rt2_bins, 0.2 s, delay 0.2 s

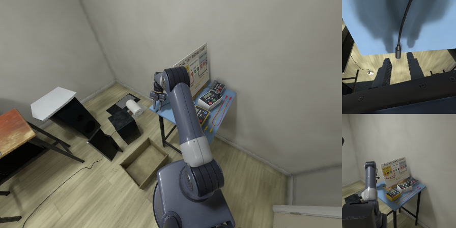R 581 95 35, -36 24 -90, -55 -84 -1, 33. Base. Camera 14 135 687, 59 -15 -79, -25 -97 0

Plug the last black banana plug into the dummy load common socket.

0 128 128 124 128 128 135 179 128 128 128
